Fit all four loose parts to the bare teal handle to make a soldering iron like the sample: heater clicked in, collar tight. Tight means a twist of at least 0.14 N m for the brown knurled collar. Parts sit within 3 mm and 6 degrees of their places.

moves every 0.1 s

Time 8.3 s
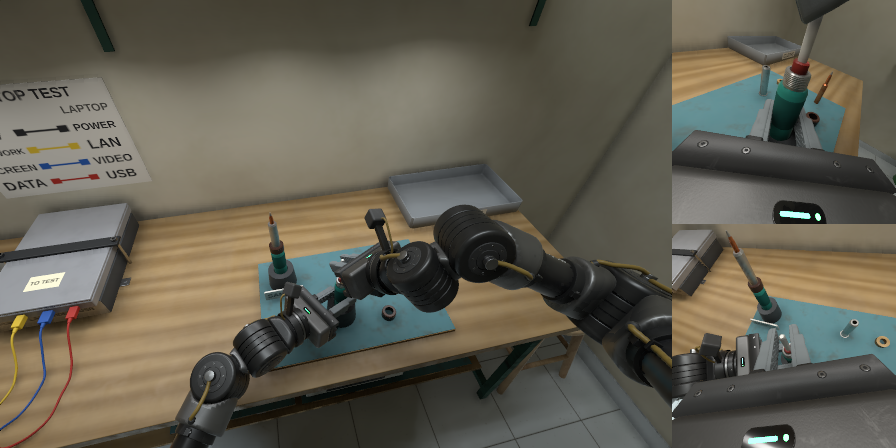C544 R501619349449561560576500564023e597595309 L507645349573519566567500426029e435647246

hold
hold
hold
R501500498
R507498491
R517497484
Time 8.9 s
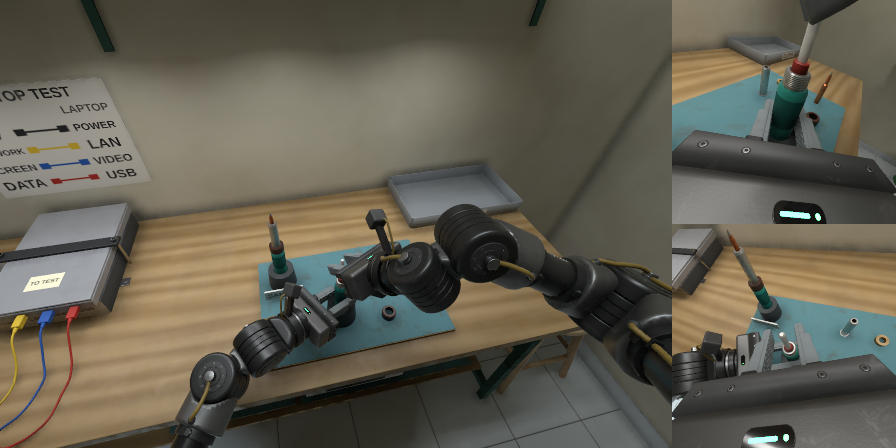C544 R502619347449562560576500565030e598594310 L507645349573519566567499426029e435647246

R531502482500503500500
R542510486500506500503
R548519495500509500500
R550524502500510500505
R550526506501511500500
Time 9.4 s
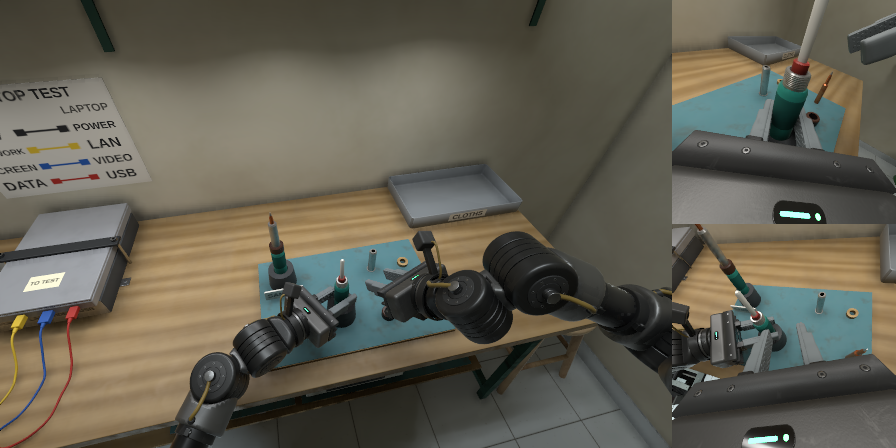C544 R522625342456561565583500556035e615599297 L507645349573519566567500426029e435647246

R550526507501511500500
R550525506501511501500
R548525506501511501503
R543531509501510500500
R533534513501508500500
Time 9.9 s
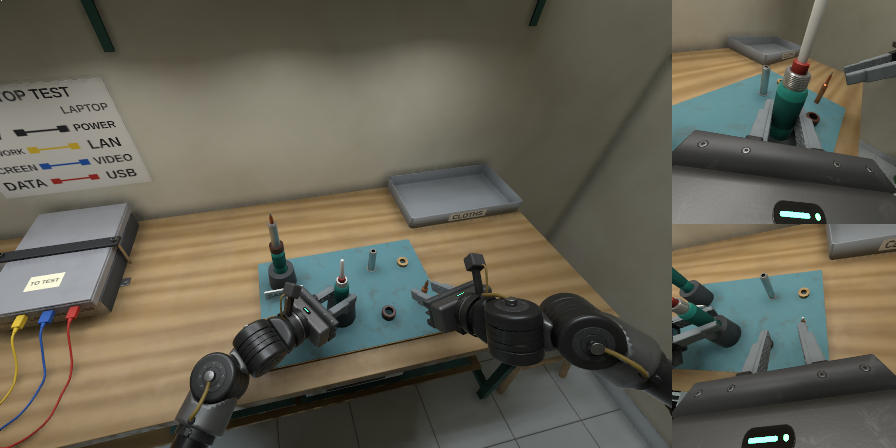C544 R547639346469561573592500539038e629610269 L507645349573519566567500426029e435647246

R518531513501505500500
R505524511501503500500
R497513507
hold
hold
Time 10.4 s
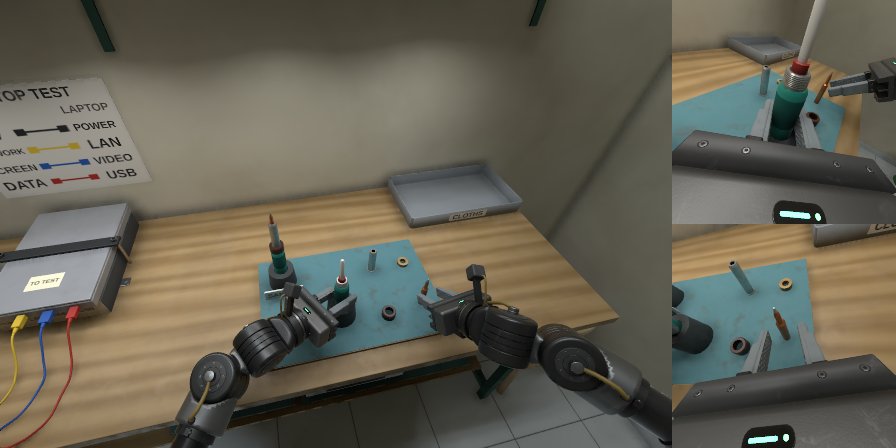C544 R551650351473560575594500535038e627617262 L507645349573519566567500426029e435647246

hold
hold
hold
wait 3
R497505507500500500497
R494510514500500500494
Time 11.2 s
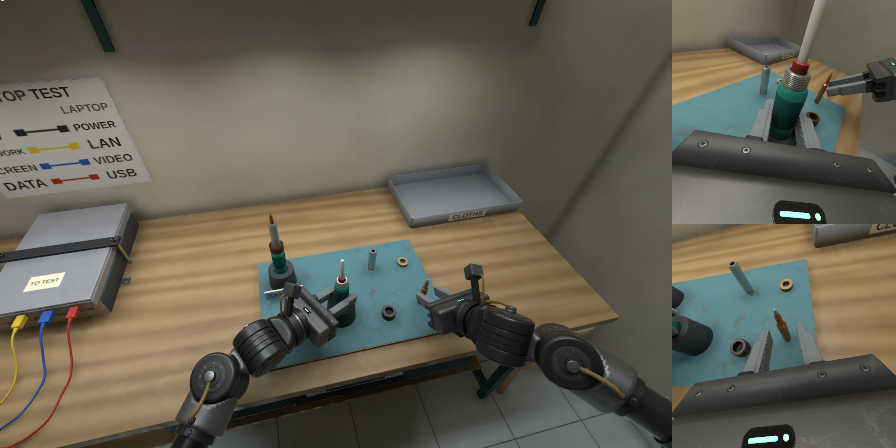C544 R550651352472560575594500535032e627617263 L507645349573519566567500426029e435647246

R492512517
R494511515
R496507509
hold
hold
R501499500500500500468
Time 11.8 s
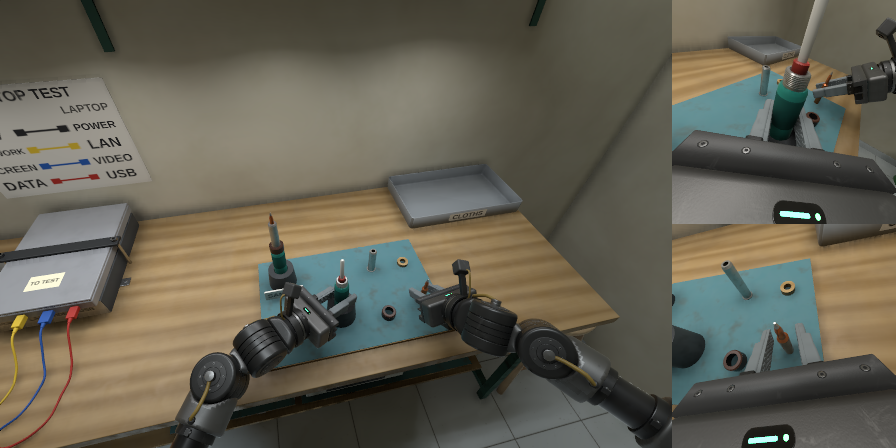C544 R548654357472560575594500535032e622620266 L507645349573519566567500426029e435647246

hold
R500500500
hold
hold
hold
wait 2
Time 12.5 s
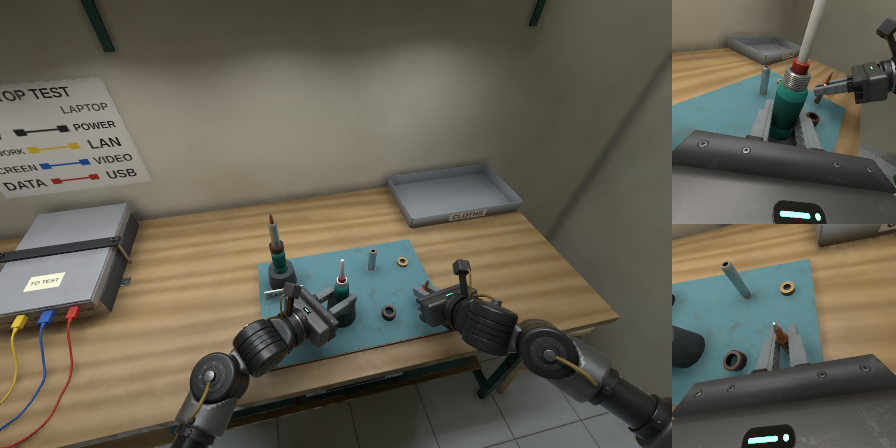C544 R548654357472560575594500534013e622620266 L507645349573519566567500426029e435647246

R500489500
R499476500
R495463500500499500500
R488459498500497500500
R476459497500495500500
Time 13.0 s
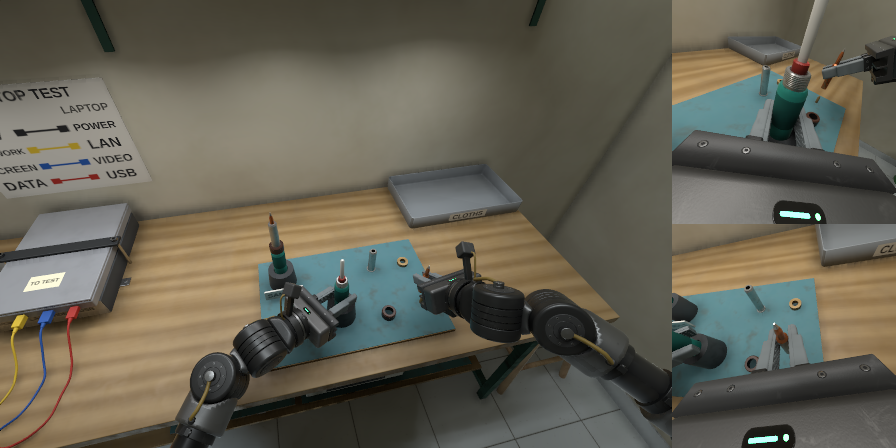C544 R545640357471560575593500537013e624615272 L507645349573519566567500426029e435647246

R464462495499493500500
R458464494499491500500
R457465493499491500500
R457464493500491500500
R457465494500491500500e471458551
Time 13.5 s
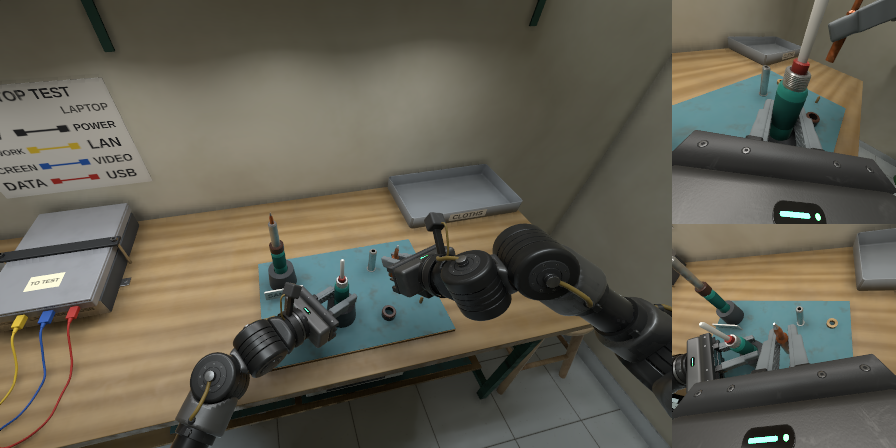C544 R524621353460559570587500550013e613604295 L507645349573519566567500426029e435647246

R457465494499491500500e475444551
R458465493499491499500e476434548
R459465493499491499500e476431541
R462469493499492500500e475441530
R470480494499494500500e479466519
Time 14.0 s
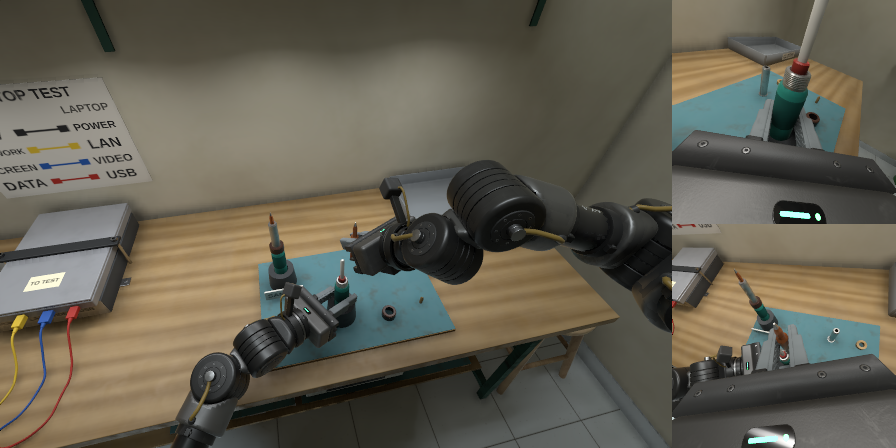C544 R504604350450560562578500562013e600573317 L507645349573519566567500426029e435647246

R480493496500495500500e486490507
R490500498
hold
hold
R500499500
hold
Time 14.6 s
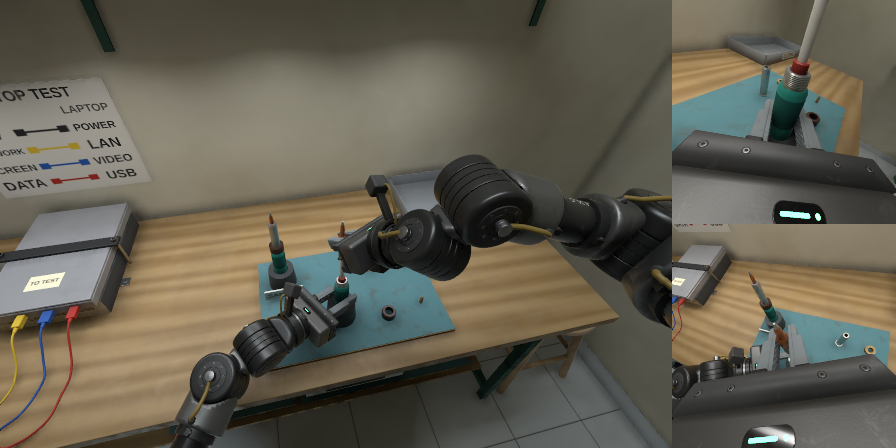C544 R500604349449560561576500565013e596571319 L507645349573519566567500426029e435647246

R501502500
R501507500
R501512500500500501500
R501517499
R501521499
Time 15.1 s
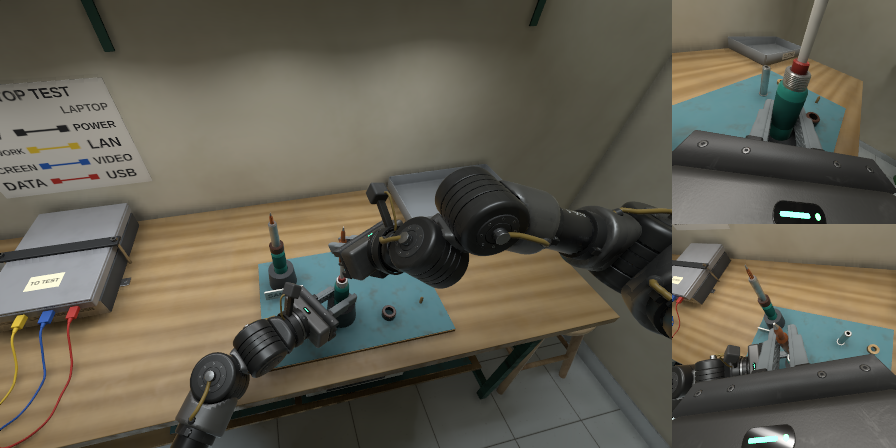C544 R500608349448560561576500565013e597576317 L507645349573519566567500426029e435647246

R500526500
R500526500
R500521500
R500512500501500500525
hold
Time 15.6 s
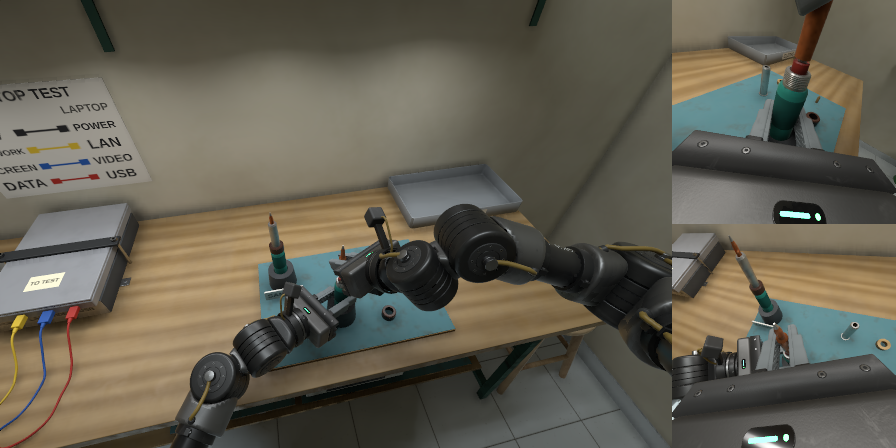C544 R500619349448560561576500565013e600588312 L507645349573519566567500426029e435647246

R500501500
hold
hold
hold
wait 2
R508500490
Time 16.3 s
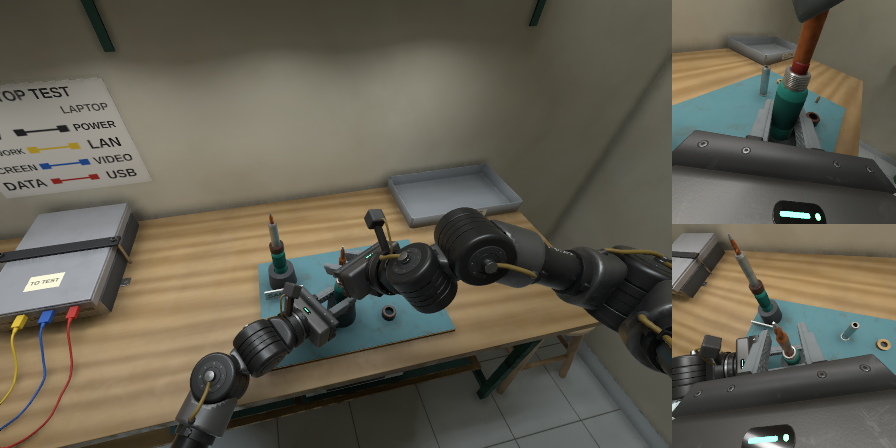C544 R500619349448560561576500565038e600589311 L507645349573519566567500426029e435647246

R517501482
R527509486500503500500
R532519499500505500503
R528527518501507501500
R522531534501508501504
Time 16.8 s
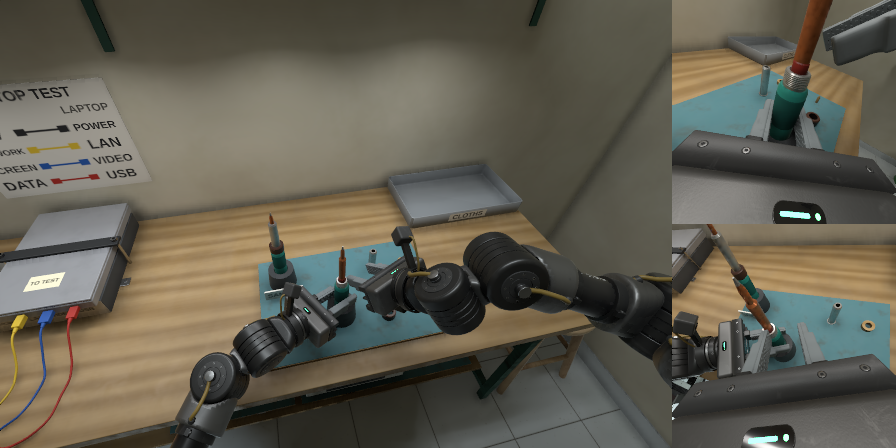C544 R512626347452559564580500560041e611596302 L507645349573519566567500426029e435647246

R518533543501509501500
R517533545502509501500
R518533544502509501500
R517531541502508501500
R513524534502506501500
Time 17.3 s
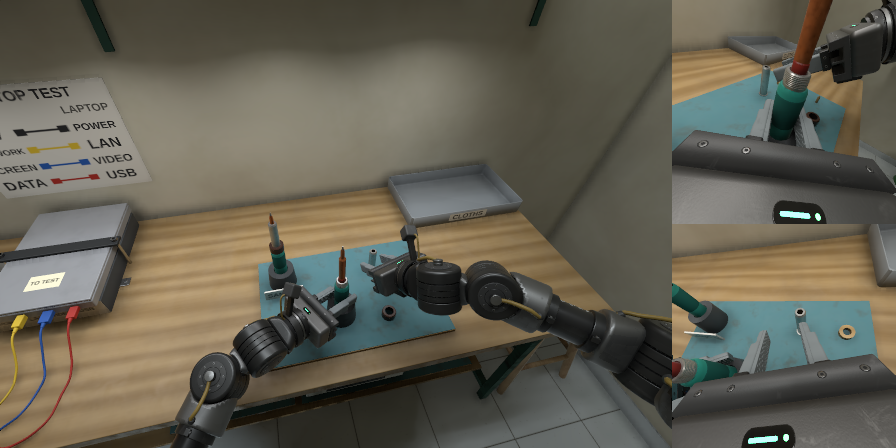C544 R522643369461558572588500547042e611607294 L507645349573519566567500426029e435647246

R509517524501505500503
R504508513501503500500
R501503505
R500500501
hold
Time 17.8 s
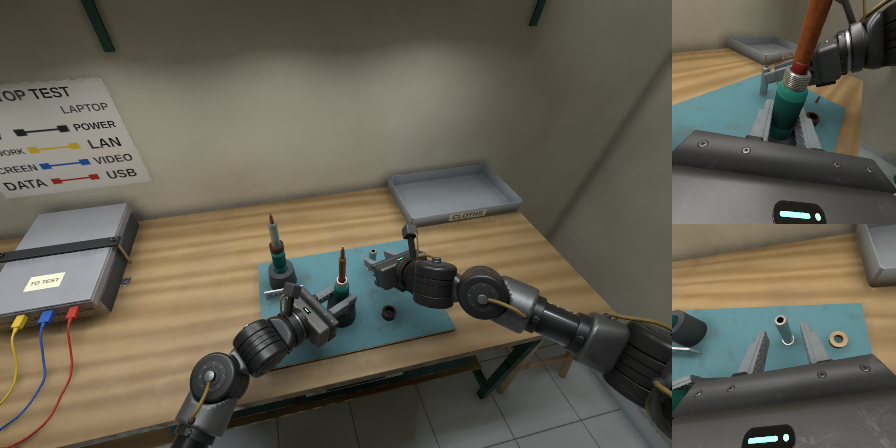C544 R524648375464556574590500543045e609608294 L507645349573519566567500426029e435647246

hold
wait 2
R496505507500500500496
R493510514500500500493
R491512516
R493511515
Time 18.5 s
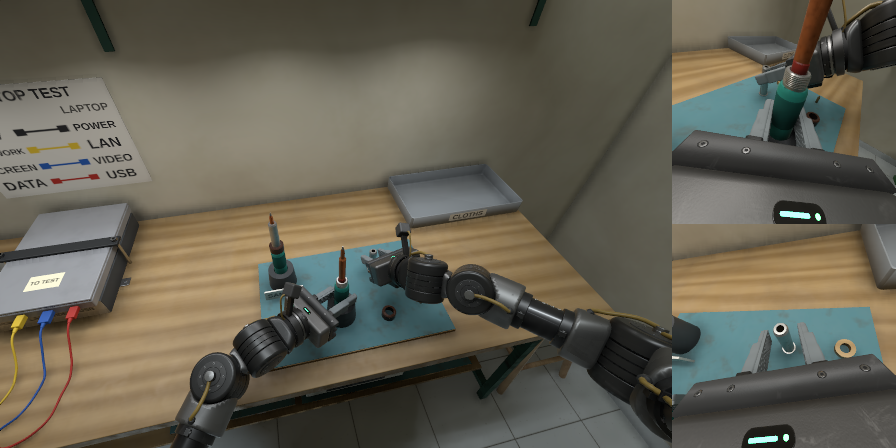C544 R521651380464557574590500544038e605609296 L507645349573519566567500426029e435647246

R495507509
hold
hold
R500499499500500500462
hold
R500500500
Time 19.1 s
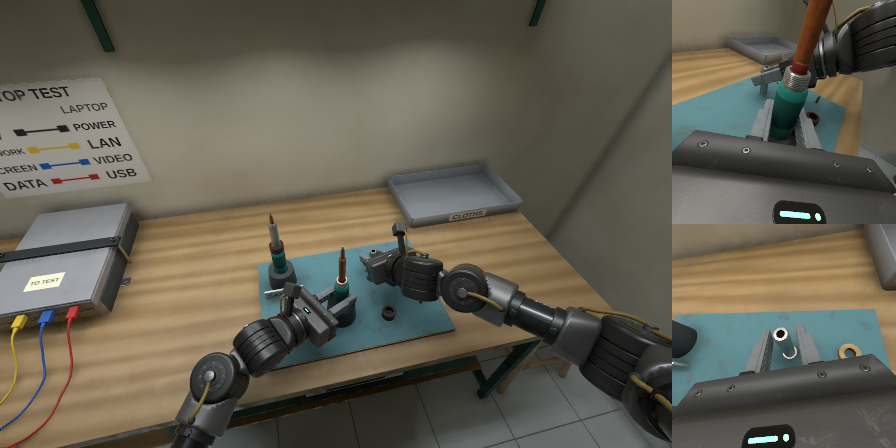C544 R521653382464557574590500543026e603610297 L507645349573519566567500426029e435647246

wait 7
R501501500
hold
hold
R501489500
R500475500
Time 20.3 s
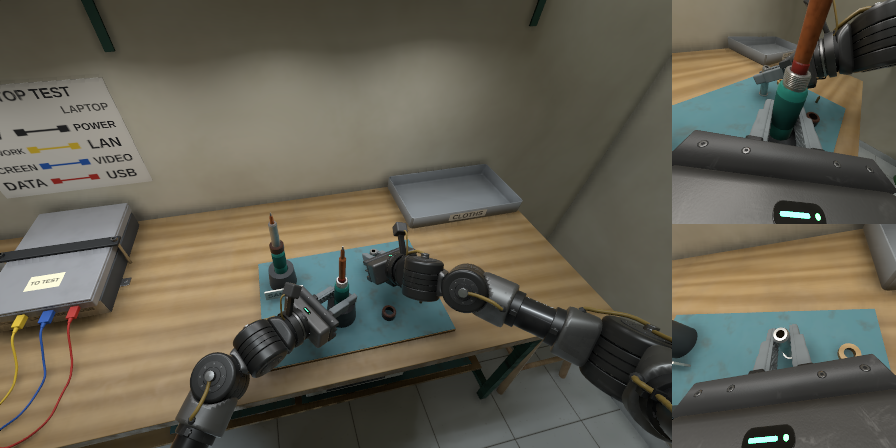C544 R521652382464557574590500543017e603609297 L507645349573519566567500426029e435647246

R500460501
R499454499
R497451496500499500500
R494450491500498500500
R489452483500496500500
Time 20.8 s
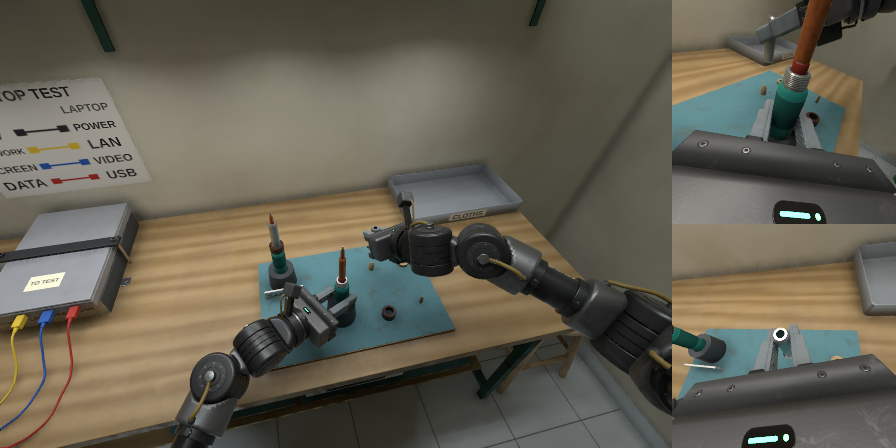C544 R520629380463556574590500545017e605600302 L507645349573519566567500426029e435647246

R484453476499494500500
R480457471499493500500
R478460467499493500500e490470521
R476462464499492500500
R476462464499491500500e486455523
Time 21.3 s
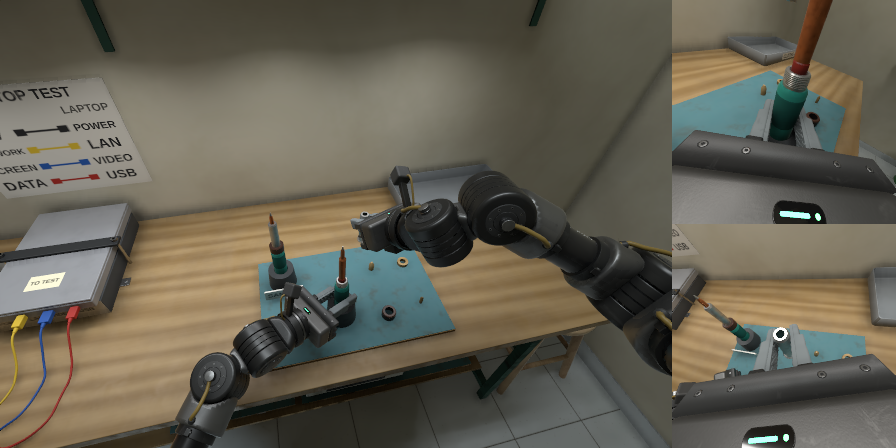C544 R510607365455556569584500554017e602587311 L507645349573519566567500426029e435647246

R476462464500491500500e488440523
R478466465500492499500e491430522
R483479472499494499500e492444515
R488492481498496500500e493471507
R494499490e497491503
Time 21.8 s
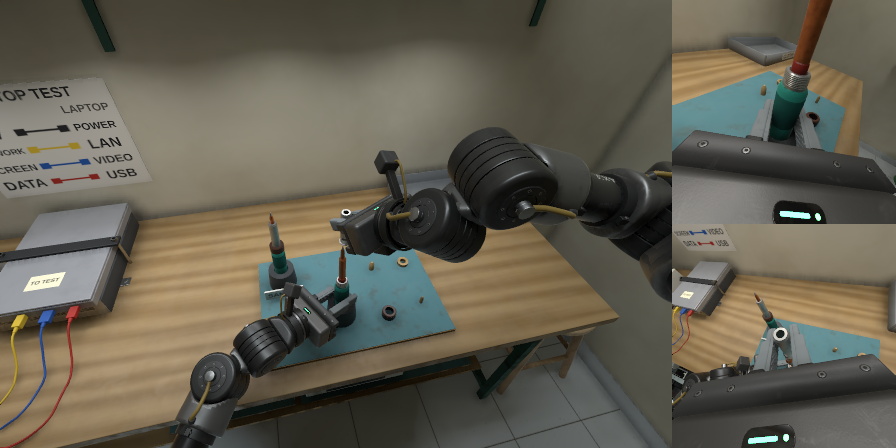C544 R501593350447557564577500564017e597561320 L507645349573519566567500426029e435647246

R498500497500499500500e499498501
hold
hold
R500500500
R500505500
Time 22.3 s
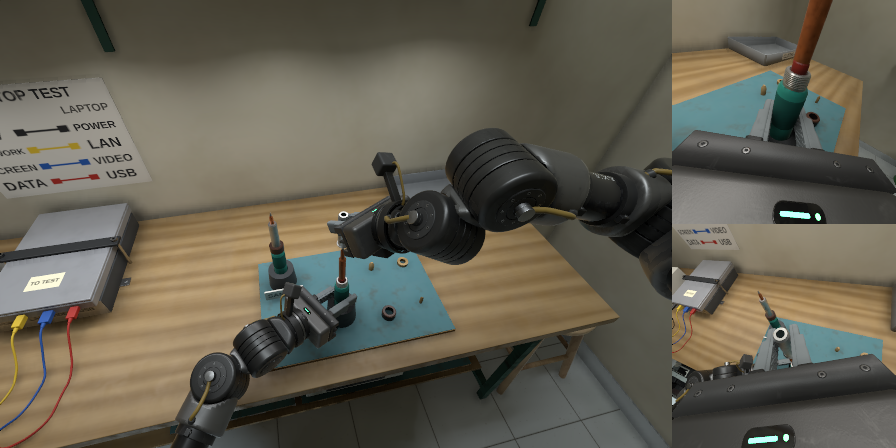C544 R500594349447557563576500564017e597561320 L507645349573519566567500426029e435647246

R501514499
R501520499
R501522499
R500521499
R500520499
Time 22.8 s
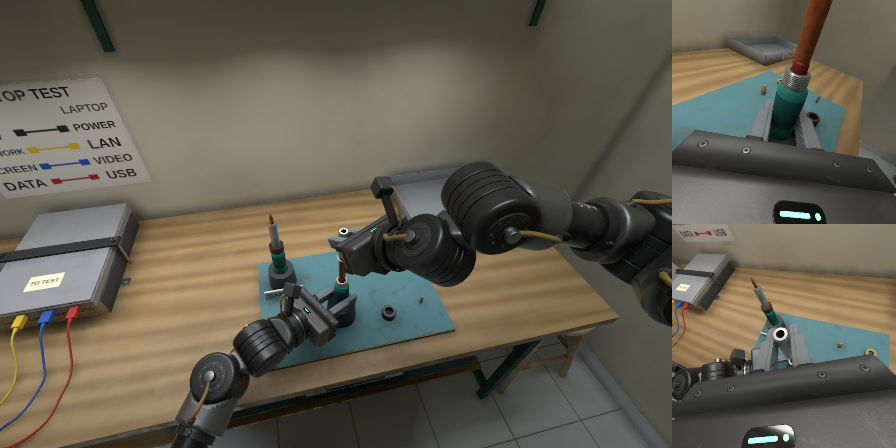C544 R500604349447557563576500564017e598571318 L507645349573519566567500426029e435647246

R500520500
R500524500
R500527500
R500528500
R500523500
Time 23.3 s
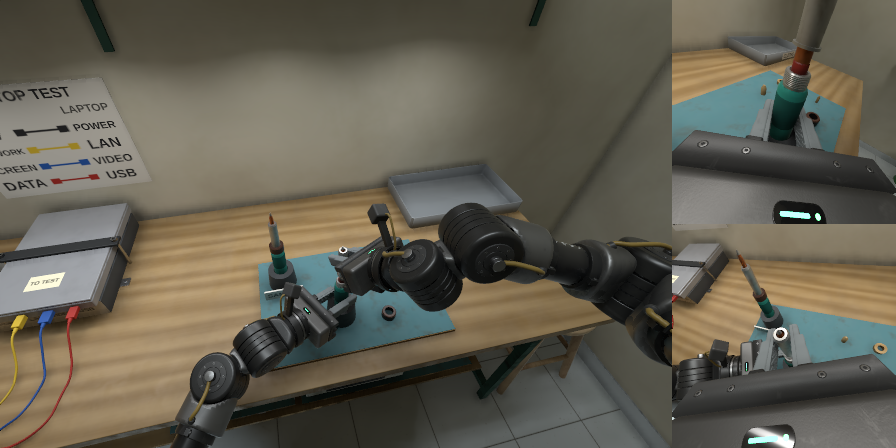C544 R500617349447557563577500564017e601586312 L507645349573519566567500426029e435647246

R500517499
R500510499500500500527
hold
hold
hold
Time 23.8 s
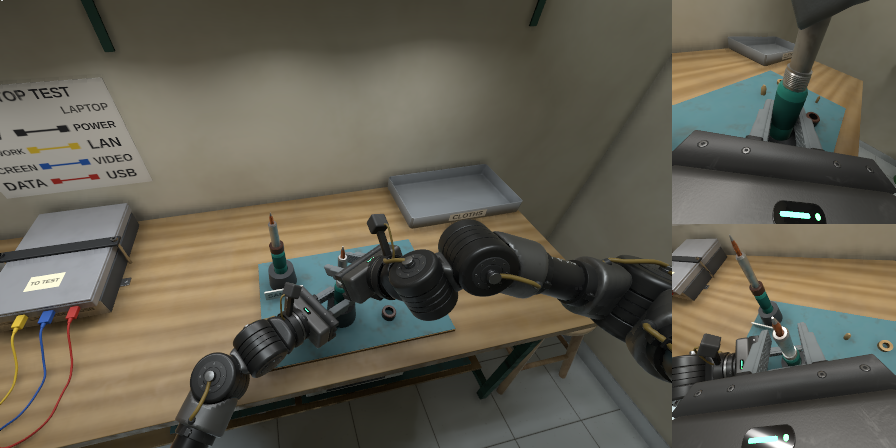C544 R500620349447557563576500564044e602591309 L507645349573519566567500426029e435647246

hold
hold
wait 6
R508497490
R519498480500500500503
R531510478500503500500
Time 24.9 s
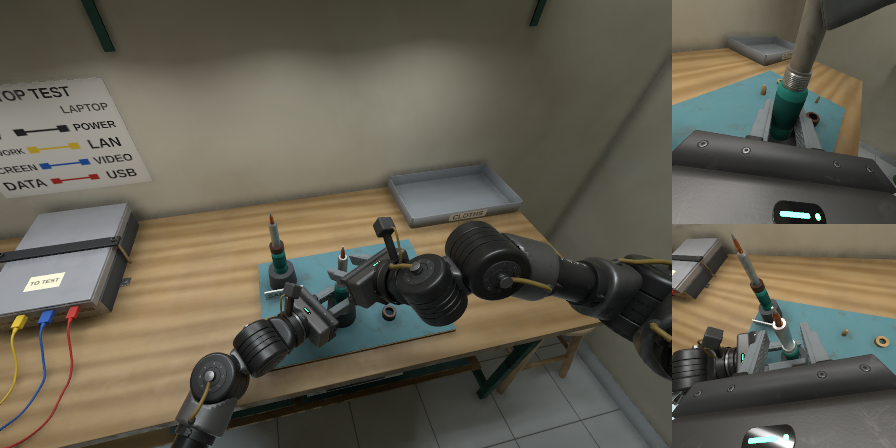C544 R504619345447557563576500564046e606590308 L507645349573519566567499426029e435647246

R537527483499507500503
R539540491498509499500
R539546496498510499504
R538548499499510499500e525541439
R537545499499510499500e519533444
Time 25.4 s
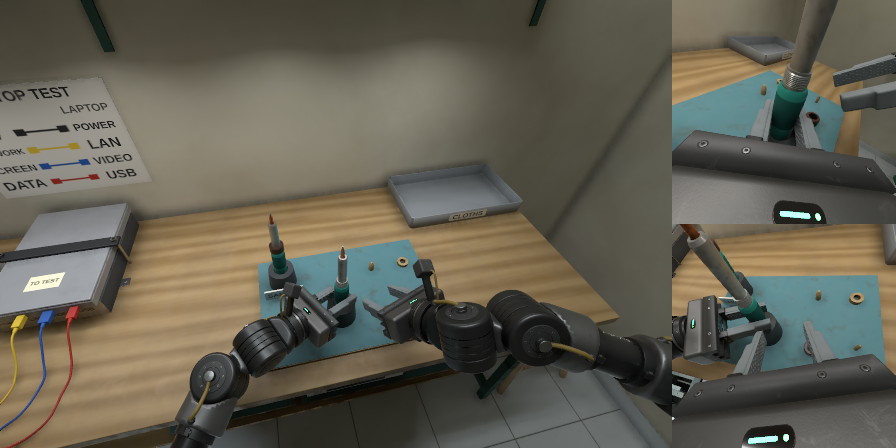C544 R523638340457559568585501553053e620608284 L507645349573519566567500426029e435647246

R531537499499508499500e512524457
R522527499500506499500e506516470
R512514500
R504505500500502500500
R500500501500501500500
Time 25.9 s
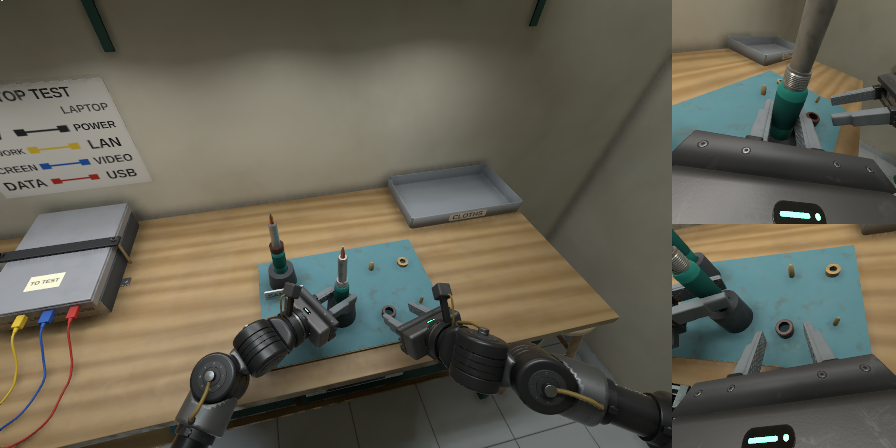C544 R533650340464560571589500545053e624615271 L507645349573519566567500426029e435647246

R499500500
R500500500
hold
R498503503
R496508507
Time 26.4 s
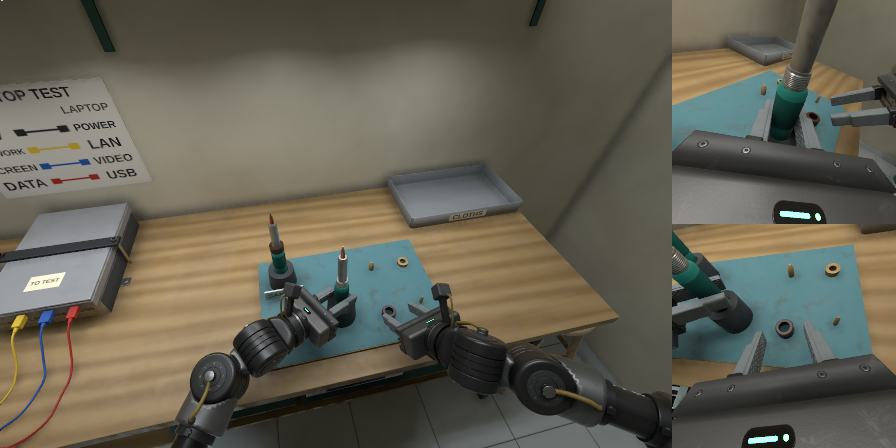C544 R533651340465560572590500544053e624615271 L507645349573519566567500426029e435647246

R494513510500500500497
R493516512
R493515512
R494513510
R495509507
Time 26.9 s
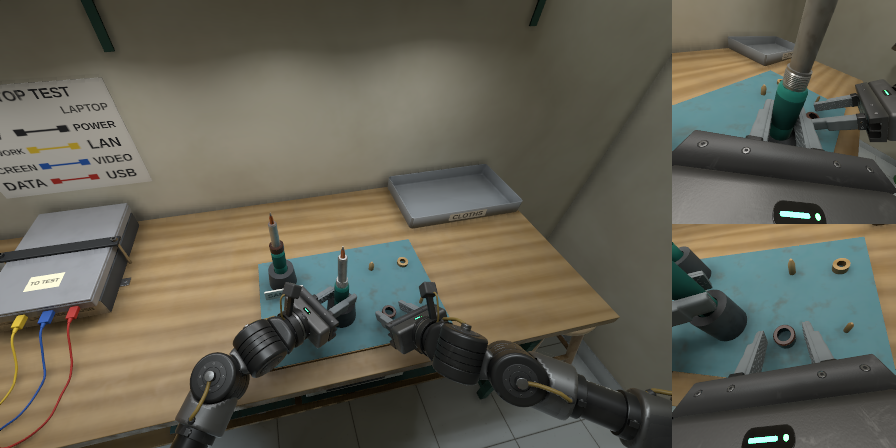C544 R529658346465560571590500544050e618619273 L507645349573519566567500426029e435647246

R498505503
hold
R500500500500500500497
R500500500500500500460
R500500500500500500460
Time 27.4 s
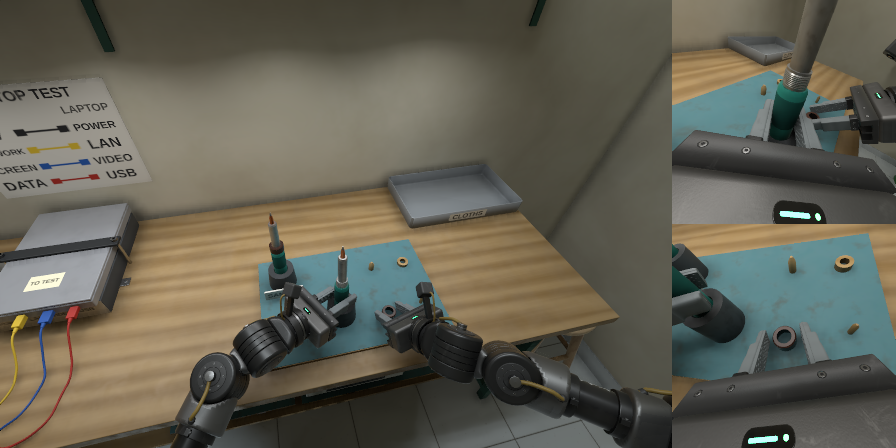C544 R529659347465560571590500544036e617619273 L507645349573519566567500426029e435647246

R500499500500500500464
hold
hold
hold
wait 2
R499488500500499500500
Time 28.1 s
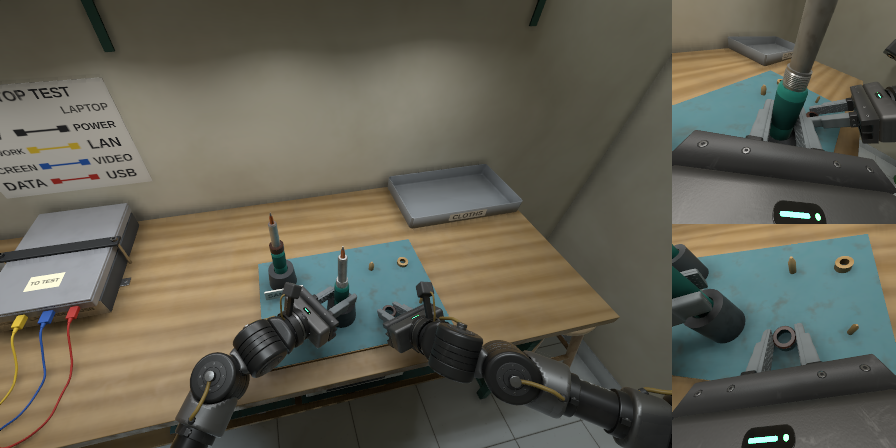C544 R529659347465561571590500544030e618619273 L507645349573519566567500426029e435647246

R497474500500497500500
R492461501500491500500
R487455501500485500500
R484452501500482500500
R483451500499481500500
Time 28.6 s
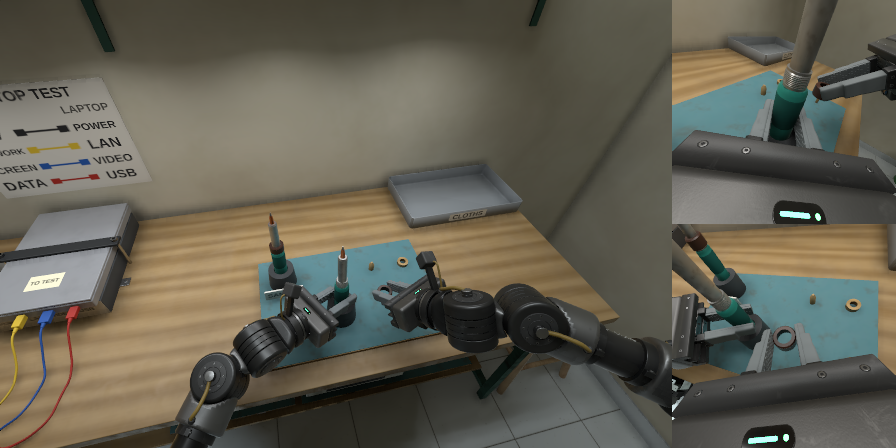C544 R523638347450559563578499562030e621607284 L507645349573519566567500426029e435647246

R483451499499480500500
R483452499499480500500
R483452499499480500500
R483452499499480499500
R484455499500480499500e495460523
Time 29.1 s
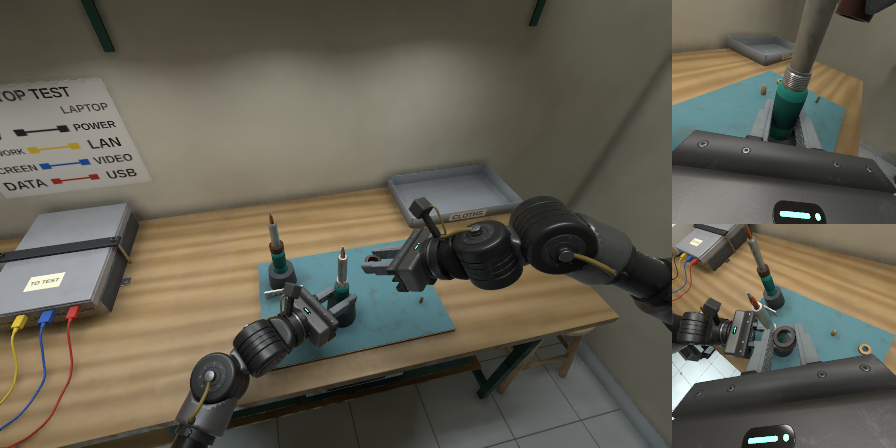C544 R515613347432561542553500585030e620586300 L507645349573519566567500426029e435647246

R484458500500481500500
R485468499500481500500
R485478499500481500500
R485485499500480500500
R484489499500480500500
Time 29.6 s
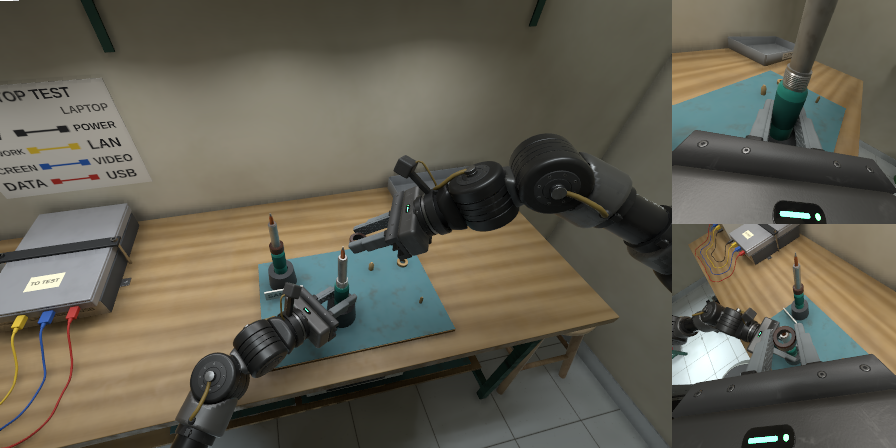C544 R507600346422561517521500598030e615574308 L507645349573519566567500426029e435647246

R485492498500481500500
R486494498499482500500
R488499499500484500500
R491505499500487500500
R495506499
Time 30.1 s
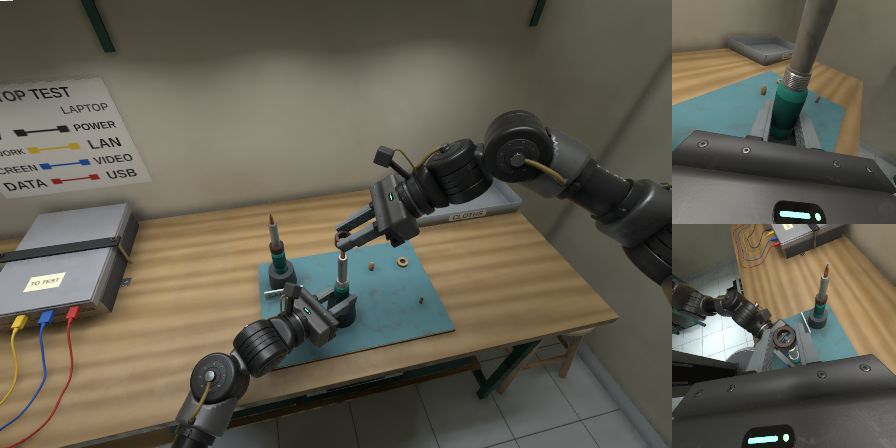C544 R501600345421561495493500600030e607569314 L507645349573519566567500426029e435647246

R499502500500498500500
hold
R500500500
hold
hold
R501511501
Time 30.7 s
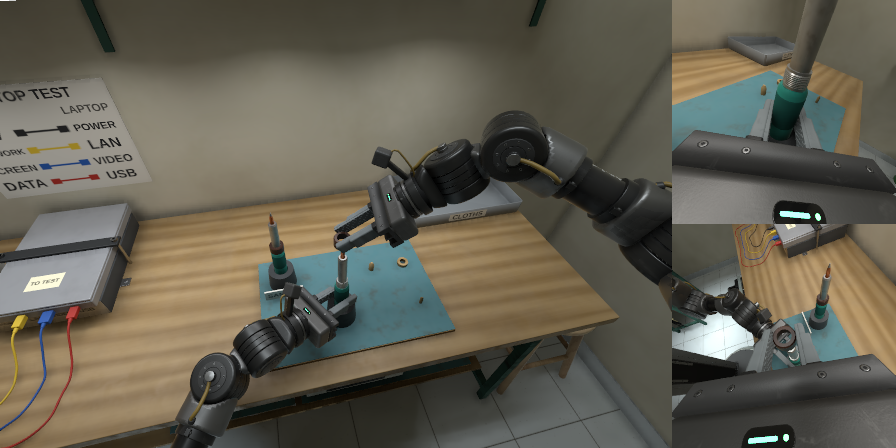C544 R501600345421561494493500600030e606569315 L507645349573519566567500426029e435647246

R501521501
R501525501
R501523501
R500523500
R500526500
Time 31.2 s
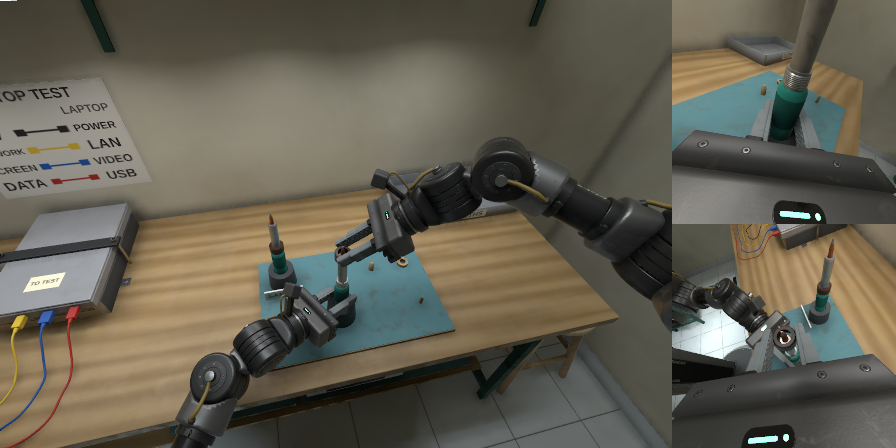C544 R501611346421561494493500600030e606576313 L507645349573519566567500426029e435647246

R500531500
R500534500
R500528500
R500519500
R500514500
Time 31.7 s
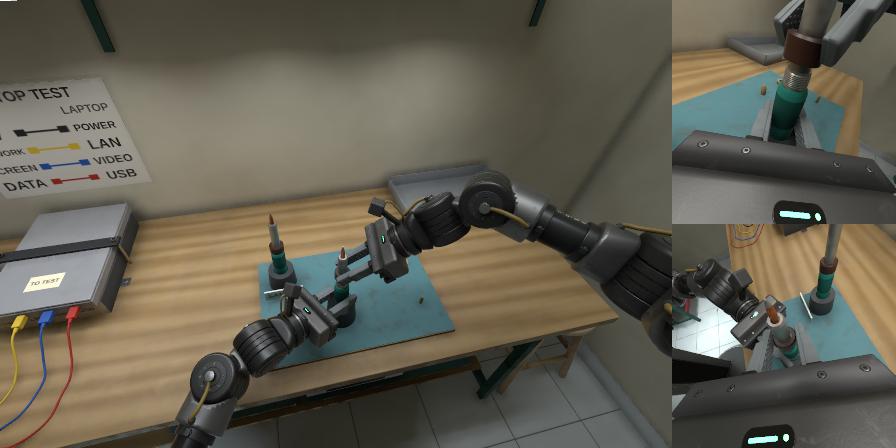C544 R501625346421561494493500600030e605583311 L507645349573519566567500426029e435647246

R500512500500501500500
R500508500500506500500
R501504501500513500500
R501501501500518500500
R501501502500520500500
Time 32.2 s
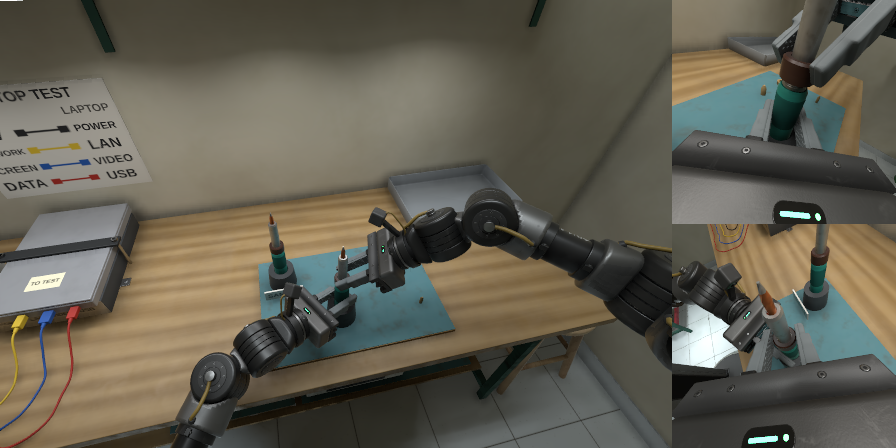C544 R501628346421560506508500600030e608588308 L507645350573519566567500426029e435647246

R501501502500521500500
R501501502500521500500
R501501502500519500500
R501501501500516500510
R501501501500510500505
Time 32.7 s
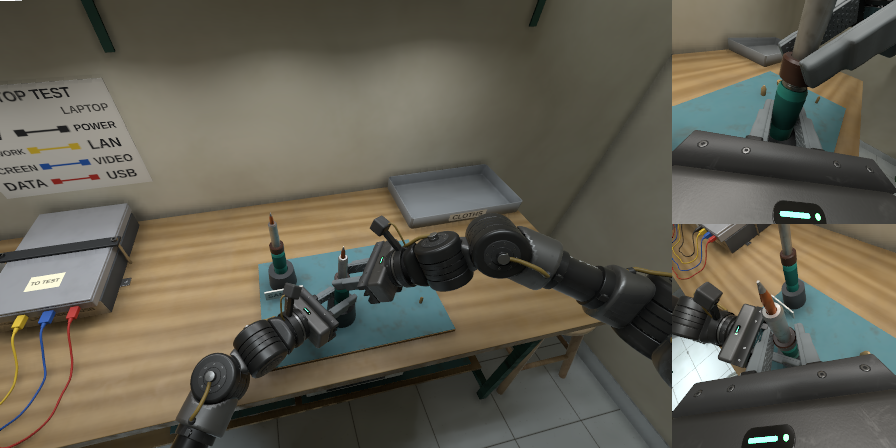C544 R501628347427560532540500592030e610594303 L507645349573519566567500426029e435647246

hold
R500499501500501500500
R499500499500500501500
R499504499503500507500
R501509499506500513500
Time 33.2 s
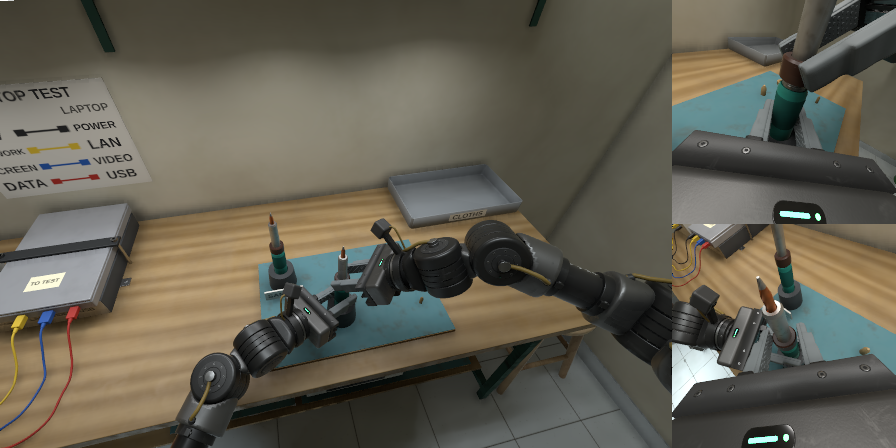C544 R501629347426558535543500590035e611597301 L507645349573519566567500426029e435647246

R503508499505500511500
R502502500503500505500
hold
hold
hold
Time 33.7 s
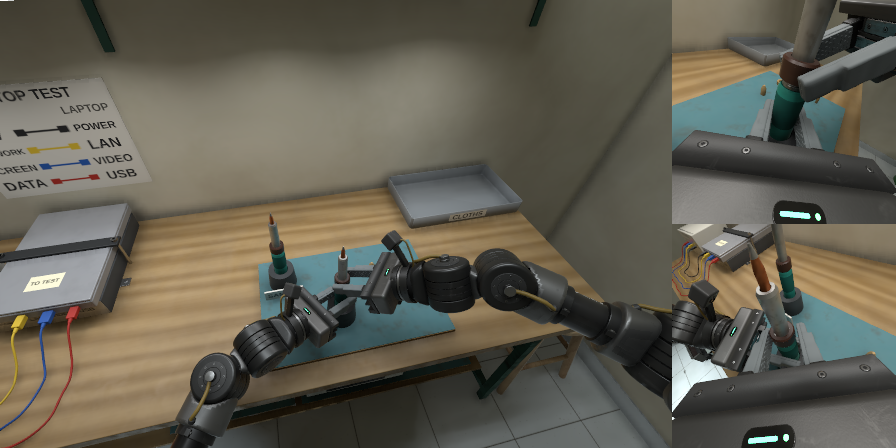C544 R502631347421548538543500590035e614603294 L507645349573519566567500426029e435647246

R504502502
R506504504
R497503508
R486502512
R478501515 L499500499501500500500
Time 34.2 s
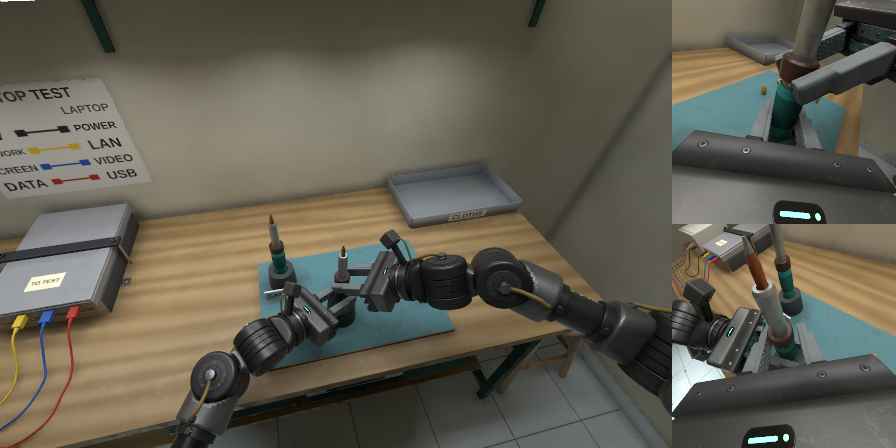C544 R500632349421548537542500591036e611604296 L507645350573520566567499426029e435647247

R477501514 L500500499
R483500504
R491500493
R504499486
R516500486
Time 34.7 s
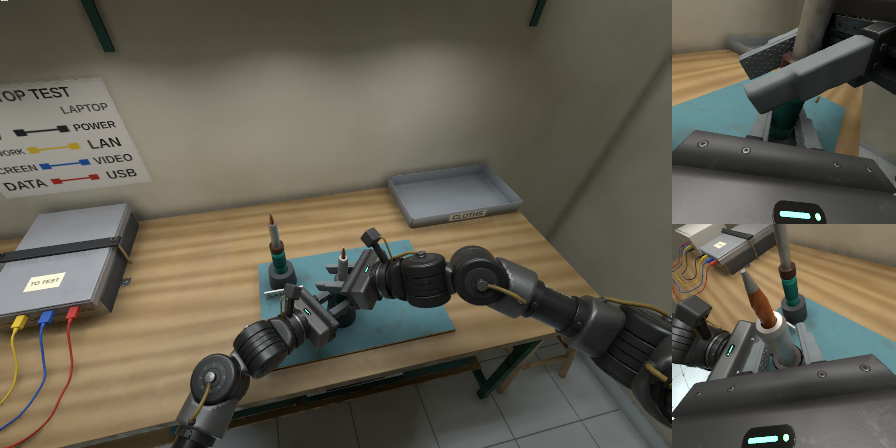C544 R494632349421549538543500590036e607605298 L507645349573518566567501426029e435647245

R523500486
R523500488
R518500497
R510500508
R496500514 L500500501
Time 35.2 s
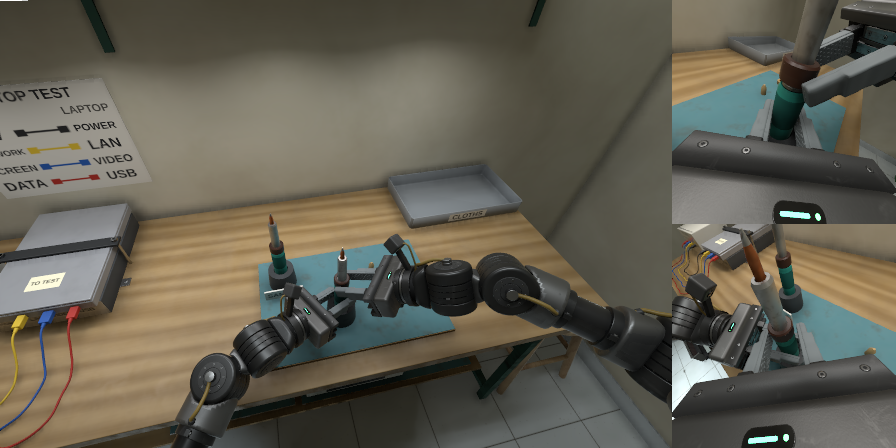C544 R503632347421548538543500590036e614604294 L507645349573520566567500426029e435647246

R484500515
R478500515
R478500513
R483500504
R491500494
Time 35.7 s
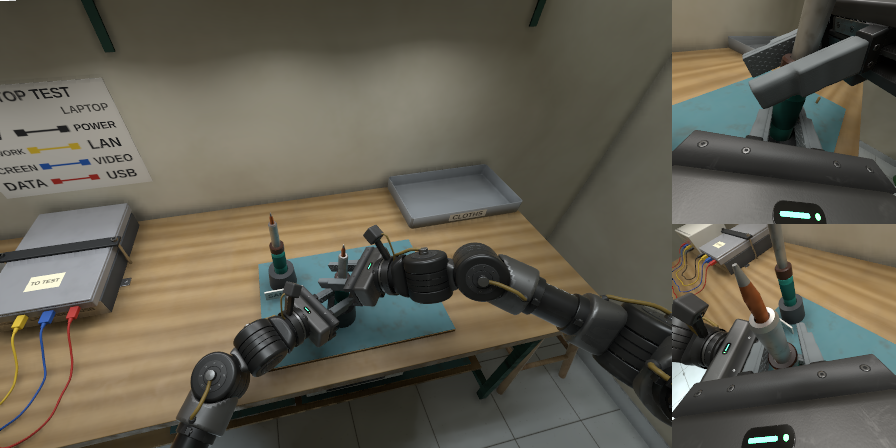C544 R494633351421549538543500590035e606605299 L507645350573519566567500426029e435647246

R504500486
R516500486
R522500486
R522500487
R518500497
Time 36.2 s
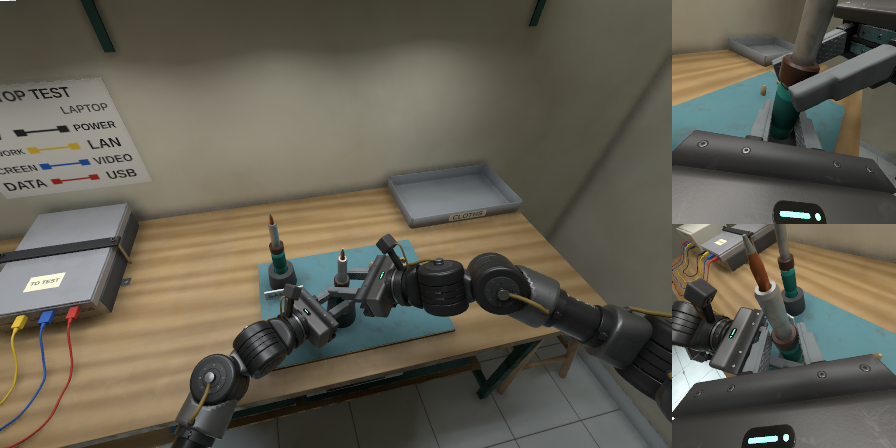C544 R501633346421548538544500590036e613605294 L507645349573519566567501426029e435647246

R510500508
R496500514
R484501515
R478501515
R478501513
